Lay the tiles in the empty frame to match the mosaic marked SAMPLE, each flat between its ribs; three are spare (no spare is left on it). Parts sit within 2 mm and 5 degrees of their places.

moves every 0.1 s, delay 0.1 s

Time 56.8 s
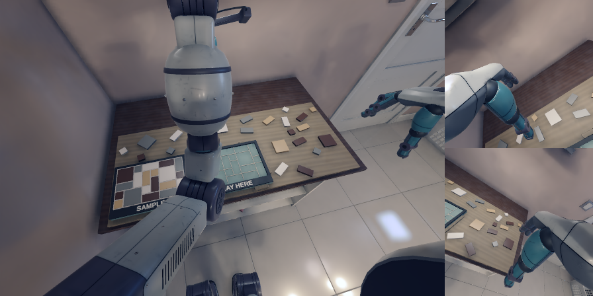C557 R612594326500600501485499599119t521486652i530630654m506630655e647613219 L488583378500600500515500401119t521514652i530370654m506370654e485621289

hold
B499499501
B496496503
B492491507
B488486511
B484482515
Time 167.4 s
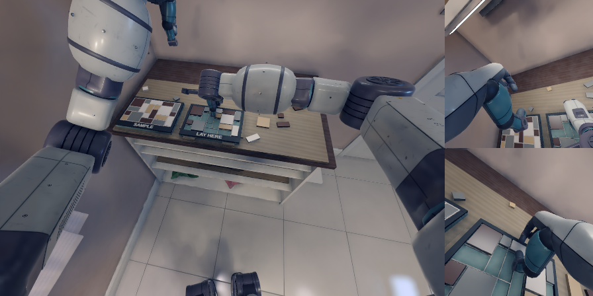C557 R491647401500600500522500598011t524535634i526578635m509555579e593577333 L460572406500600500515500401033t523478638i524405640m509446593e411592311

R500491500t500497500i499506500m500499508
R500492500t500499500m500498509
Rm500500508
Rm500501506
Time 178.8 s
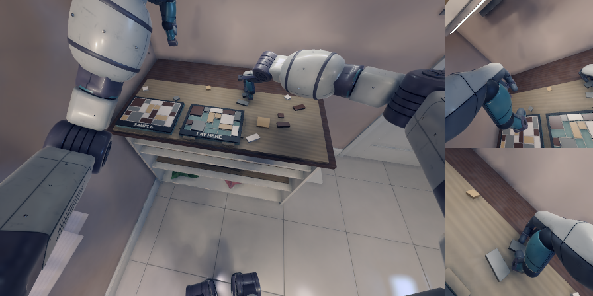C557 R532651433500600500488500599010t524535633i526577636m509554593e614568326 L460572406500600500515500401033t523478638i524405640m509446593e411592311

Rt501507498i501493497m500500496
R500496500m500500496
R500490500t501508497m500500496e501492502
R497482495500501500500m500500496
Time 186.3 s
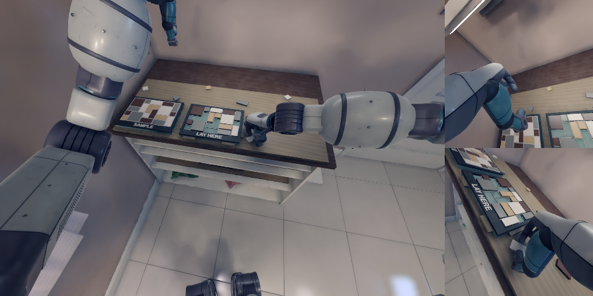C557 R532650362500600500461500592009t525536633i526577636m509554588e646562298 L460572406500600500515500401033t523478638i524405640m509446593e411592311

R485475509500490500500m500500496
R472475516500485500500e486487521
R461483522500481500500m500500496e476490530
R454493524500479500500e468494536
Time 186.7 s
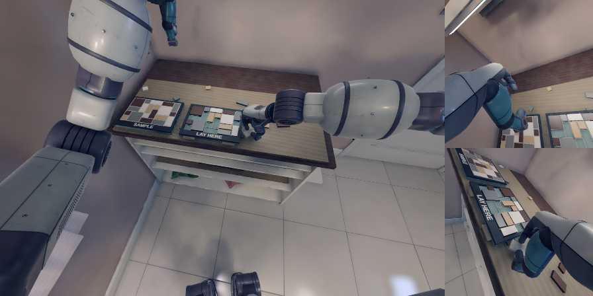C557 R526642366500600500451500587010t525536633i526577636m509554583e644559302 L460572406500600500515500401033t523478638i524405640m509446593e411592311

R452498526500478500500e465496536
R452500525500477501500m500501498e462495536
R453499526500477501500e459493535
R453500525500478501500e457494533
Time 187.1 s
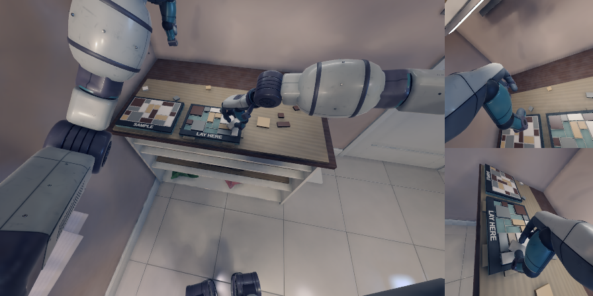C557 R508640375501600500427501568010t525536633i526577636m509554580e630556316 L460572406500600500515500401033t523478638i524405640m509446593e411592310

R453500525500478501500
R454501525500478501500
R456504524500478500500
R464506519500480500500
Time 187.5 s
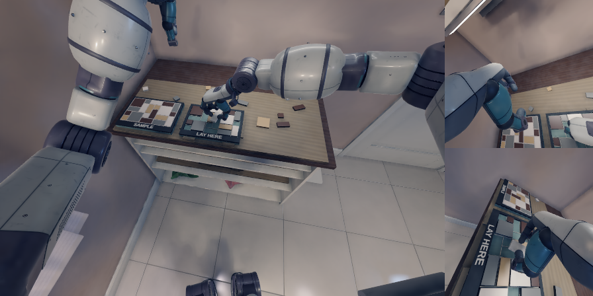C557 R489640386500600500410500543010t525536633i526577636m509555579e612555329 L460573406500600500515500401033t523478638i524405640m509446593e411592311

R477508512500484501500
R490507505501490501500
R497503502501495501500
hold
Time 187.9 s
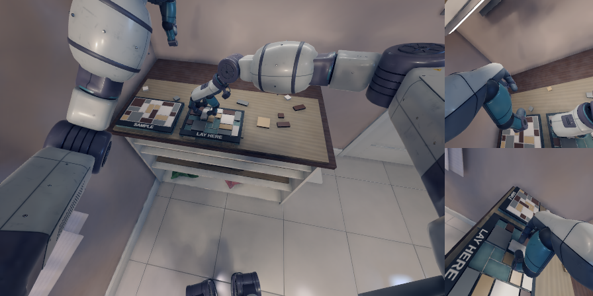C557 R478643391500600499402500521010t525536633i526577636m509555579e600560335 L460573406500600500515500401033t523478638i524405640m509446593e412592310

hold
hold
hold
hold
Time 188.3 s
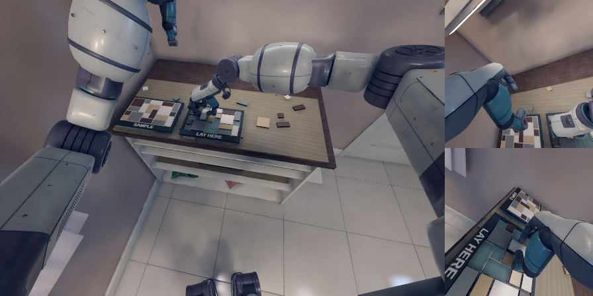C557 R478643391500600500402500520010t525536633i526577636m509555579e599560335 L460573406500600500515500401033t523478638i524405640m509446593e411592311

hold
R501502500500499500500
R500505501500498500500
R500508501
R500508500t500505498i501494497m500501500e498501501
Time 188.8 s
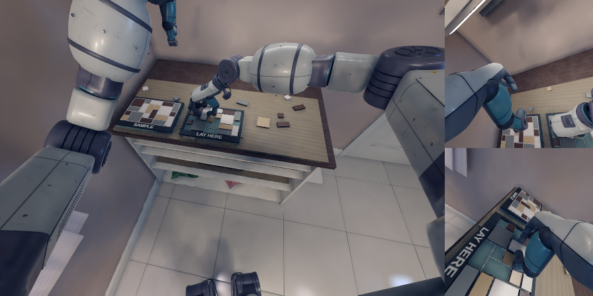C557 R478644391500600500402500519010t525536633i526577636m509555579e599561335 L460573406500600500515500401033t523478638i524405640m509446593e411592311

R500506500t500502499i500498499m500501500
R500503500t500499500i500501500m500499500
Rm500499500
R500499500t500498500i500501500
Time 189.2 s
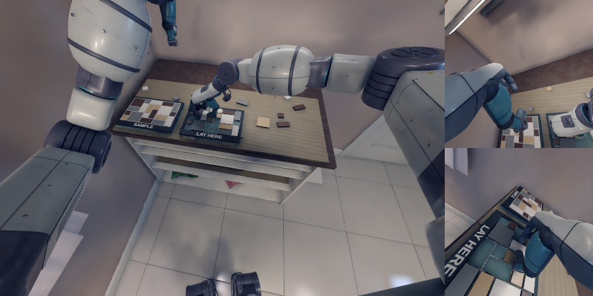C557 R478646392500600500402500518011t525536633i526577636m509556579e598562335 L460572406500600500515500401033t523478638i524405640m509446593e411592311

R500494500t500497500i499505500m500500504
R500491500t500497500i499506500m500500507
R500492500t500499500m500498509
Rm500499509
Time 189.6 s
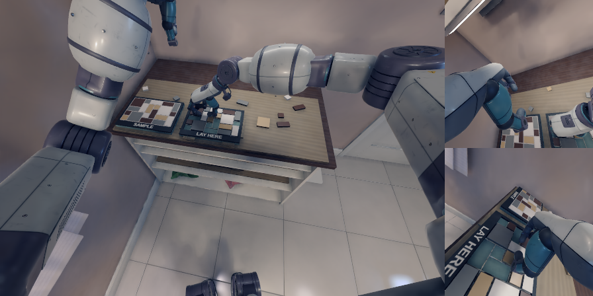C557 R478644392499600500402500518015t524532633i526582636m509555582e599561335 L460572406500600500515500401033t523478638i524405640m509446593e411592310

Rm500500507
hold
Rm500501502
R502498500
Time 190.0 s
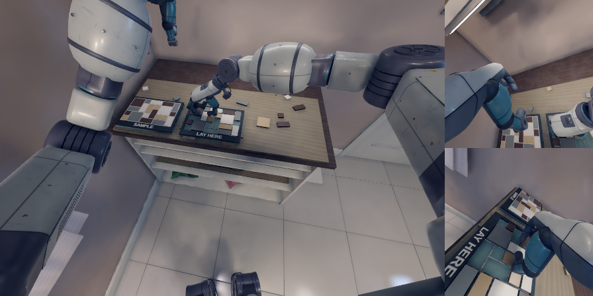C557 R478644392500600500402500518016t524532633i525584636m509554592e599560335 L460572406500600500515500401033t523478638i524405640m509446593e411592311

R505493500m500500501
R516490501500499500500
R532491502500498500500e524494490
R547495502e533496485
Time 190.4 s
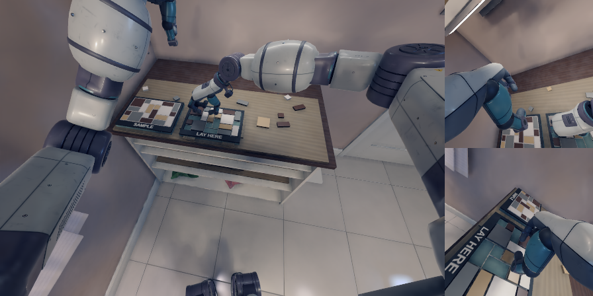C557 R481641392500600500402500518016t524533633i525584636m509554593e601559334 L460572406500600500515500401033t523478638i524405640m509446593e411592311

R555497502500499500500e537498481
R557500502499498500500e537500479
R556500503e534500479
R555500503499498500500e532500479
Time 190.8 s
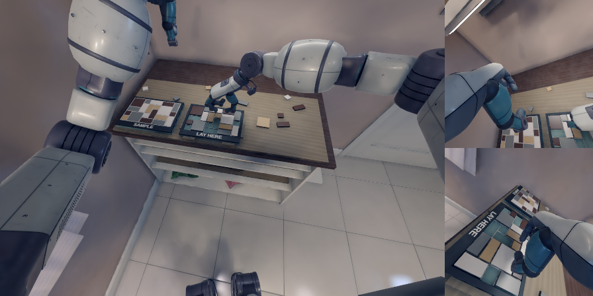C557 R501640393500600500401500515016t524533633i525584636m509554593e615558327 L460572406500600500515500401033t523478638i524405640m509446593e411592311

R556500503e531499478
R556500503500499499500e529499478
R557500503500499499500e527499478
R556500503500498500500e525498479
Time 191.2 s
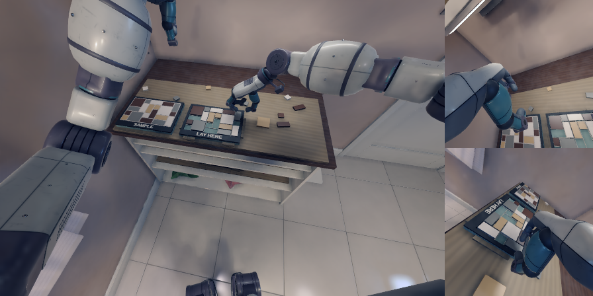C557 R523640393500600500401500513016t524533633i525584636m509554593e628558318 L460572406500600500515500401033t523478638i524405640m509446593e411592310

R556501503499498500500e523498479
R556501503e521498480
R556500503499499499500e519498481
R554503502500498499500e517500482
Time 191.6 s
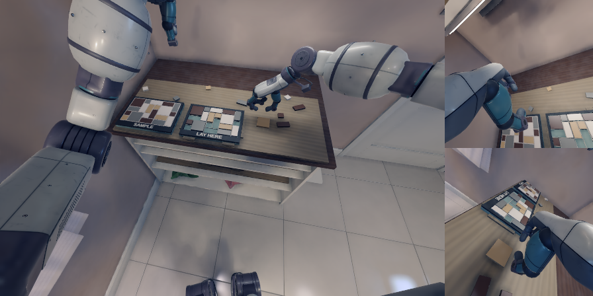C557 R546640395499600500401499511016t524533633i525584636m509554593e638558309 L460572406500600500515500401033t523478638i524405640m509446593e411592310

R551508502500498500500e513501486
R540513502
R523515502499499500500
R508513501
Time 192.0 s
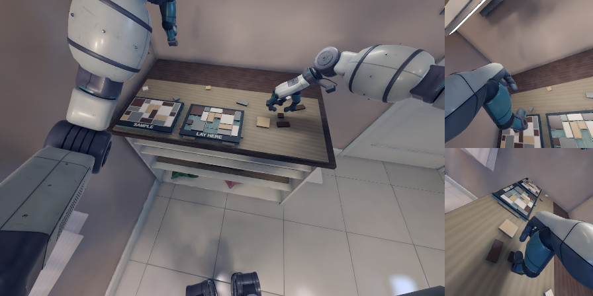C557 R566643395499600500400499509016t524533633i525584636m509554593e644558303 L460572406500600500515500401033t523478638i524405640m509446593e411592311

hold
hold
hold
hold
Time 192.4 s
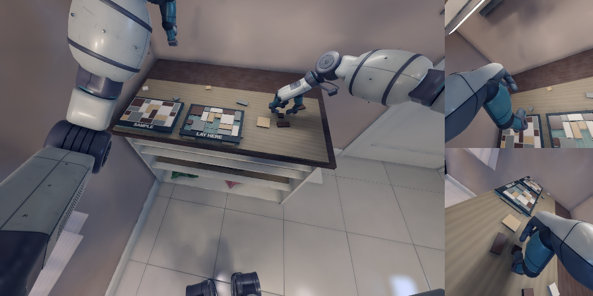C557 R568646395499600500400499508016t524533633i525584636m509554593e644559302 L460572406500600500515500401033t523478638i524405640m509446593e411592310

hold
hold
R500506500
R500511500
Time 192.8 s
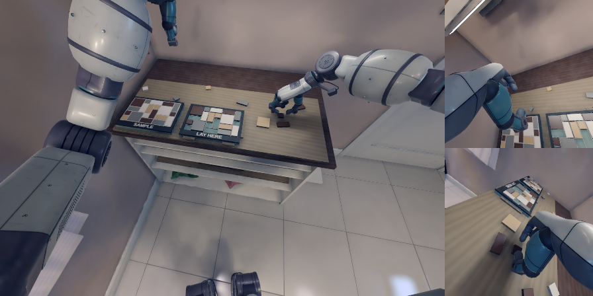C557 R568646396500600500400500508016t524533633i525584636m509554593e643559302 L460572406500600500515500401033t523478638i524405640m509446593e411592310

R500513500
R500509501t500502500i501498500
R500505500t500505500i501495500
R500503500i501495500
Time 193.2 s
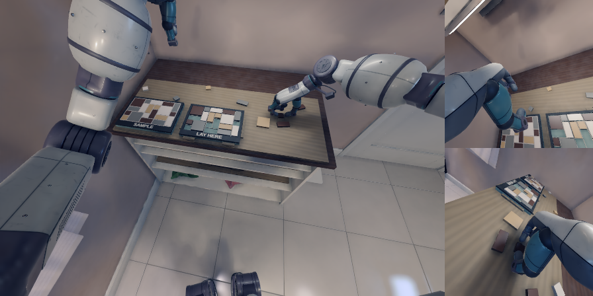C557 R568650396500600499400500508015t524533633i526583636m509554593e642561303 L460572406500600500515500401033t523478638i524405640m509446593e411592310

Ri500495500
Ri500495500
Rt500498499i500499499
Rt500501499i501497498m500500498
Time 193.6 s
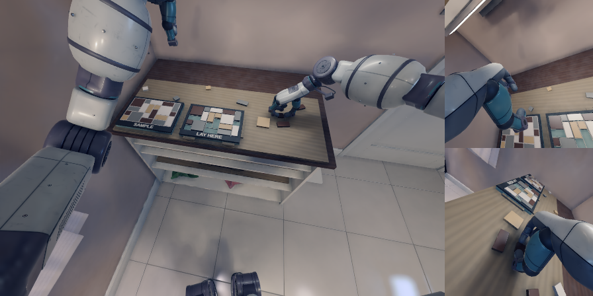C557 R568651396500600500400500508009t524536634i526578636m509554593e642562303 L460572406500600500515500401033t523478638i524405640m509446593e411592311

Rt500504498i501495497m500499496
Rt501506498
Rt501507498i501493498m500500496
R500496500t501507497m500500496
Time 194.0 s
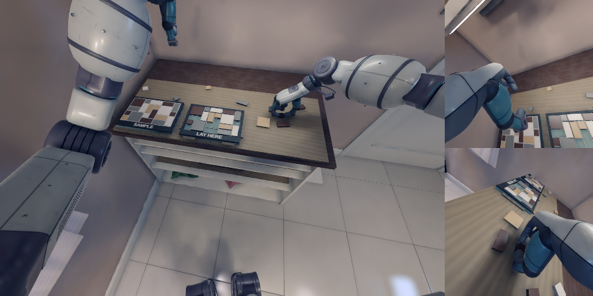C557 R568651396500600500400500508009t524536633i526577635m509553589e642562303 L460572406500600500515500401033t523478638i524405640m509446593e411592311

R500489500m500500496
R493480498m500500496
R480473494500501500500m500500496e503486500
R463475490500502500500e500488503
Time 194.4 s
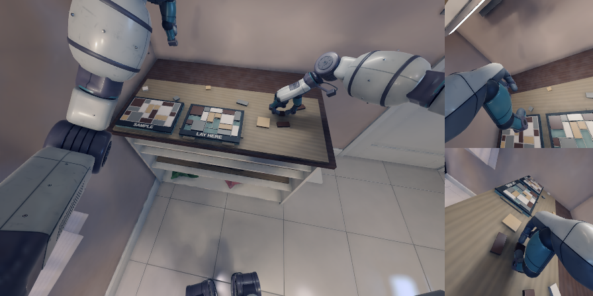C557 R566646395500600500400500508009t524536633i526577636m509554584e643560302 L460572406500600500515500401033t523478638i524405640m509446593e411592310

R451484487500503500500m500500496e496491507
R444495484500503500500e491498511
R443499484500503500500e488499513
R443499484500503500500m500502499e486499515
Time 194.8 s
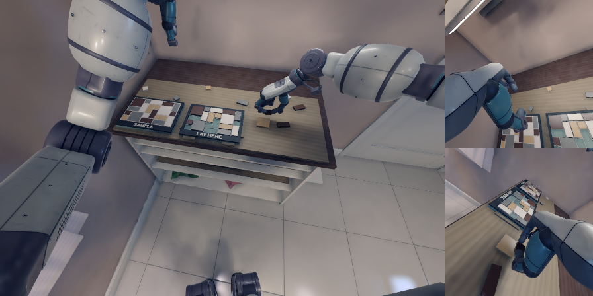C557 R547640390500600500401500512009t524536633i526577636m509554580e642556305 L460572406500600500515500401033t523478638i524405640m509446593e411592311

R443500483500503500500e484500516
R444502483500503501500e483501517
R447502485500504501500
R458506487
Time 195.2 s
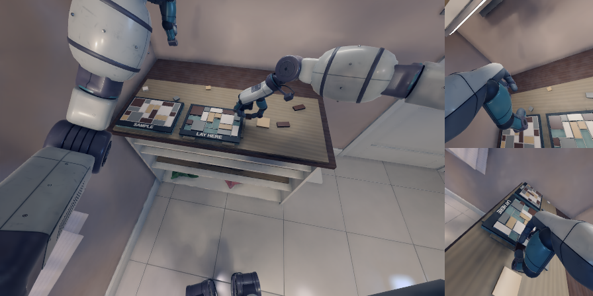C557 R525640383500600500401500517010t524536633i526577636m509556579e635556312 L460572406500600500515500401033t523478638i524405640m509446593e411592311

R472508492500502500500
R487509495
R496505498501501501500
hold
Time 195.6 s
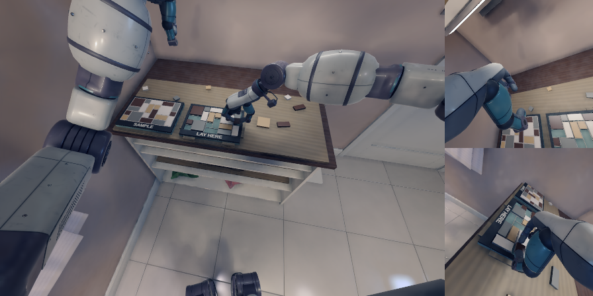C557 R515643380501600499402501520010t524536633i526577636m509556579e630558317 L460572406500600500515500401033t523478638i524405640m509446593e411592310

hold
R500500501500500500500
hold
hold
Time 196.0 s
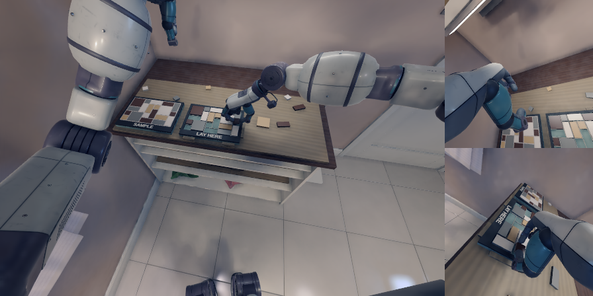C557 R514643380500600500402500520010t524536633i526577636m509556579e630558316 L460572406500600500515500401033t523478638i524405640m509446593e411592311

hold
R500502500500501500500
R500505501
R500507501500501500500
R500507501t500506498i501494498
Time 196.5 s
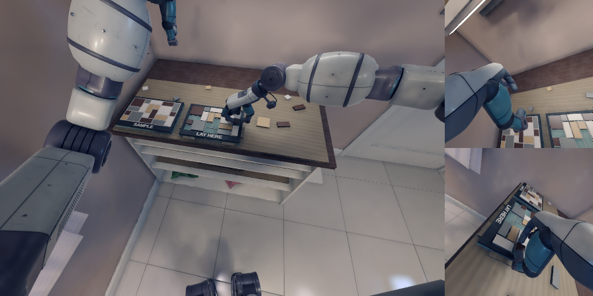C557 R514644381500600500402500521010t524536633i526577636m509556579e630558317 L460572406500600500515500401033t523478638i524405640m509446593e411592311

R500505500t500502499i500498499
R500503499t500499500i500501500
hold
R500499500t500498500i500502500
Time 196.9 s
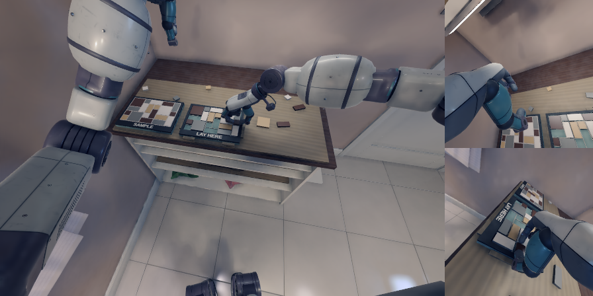C557 R514646381500600500402500521010t524536633i526577636m509556579e629559316 L460572406500600500515500401033t523478638i524405640m509446593e411592311

R500495500t500497500i499505500m500499504
R500491500t500497500i499506499m500499508
R500492500i499504499m500498509
Rt500500501m500500508
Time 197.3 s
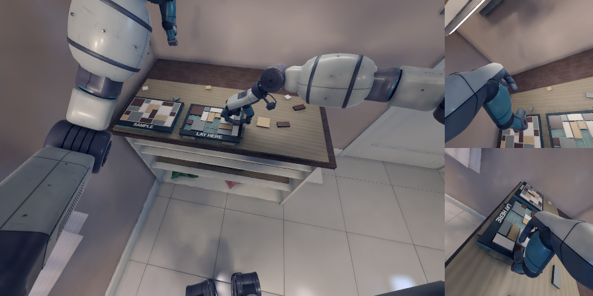C557 R514644381500600500402500521015t524533633i526582636m509555583e630559316 L460572406500600500515500401033t523478638i524405640m509446593e411592311

Rt500501500m500500506
hold
hold
R503495501500504500500e503492499
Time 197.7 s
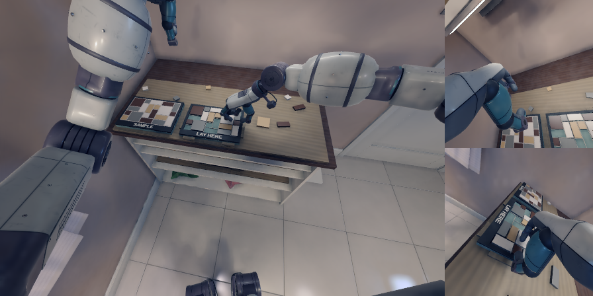C557 R514643381500600500402500521016t524533633i526584635m509554592e630559316 L460572406500600500515500401033t523478638i524405640m509446593e411592311

R509490503500508500500m500500501
R525489509500514500500
R541494514500517500500
R552497519500519500500e526490477
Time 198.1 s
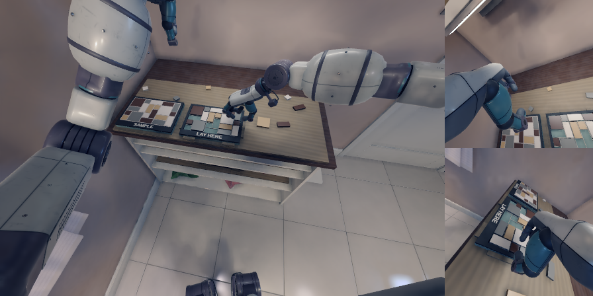C557 R518641382500600500405500531015t524533633i526584635m509554593e633555314 L460572406500600500515500401033t523478638i524405640m509446593e412592311

R556499521500519500500
R556500521500520500500
R556500520500520499500
R556500520500519499500e518494479
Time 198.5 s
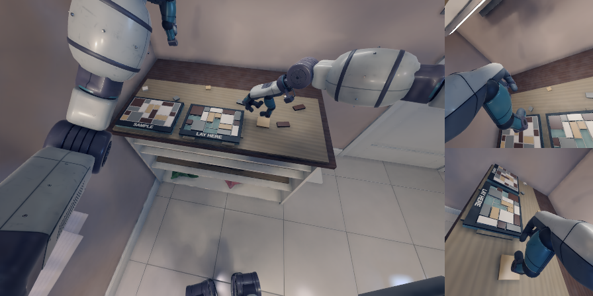C557 R540640390499600499417500555015t524533633i526584635m509554593e643552304 L460572406500600500515500401033t523478638i524405640m509446593e411592311

R557500521501519499500e516493481
R557500521501519500500e515495481
R556501520501519500500e513496483
R556500521500520499500
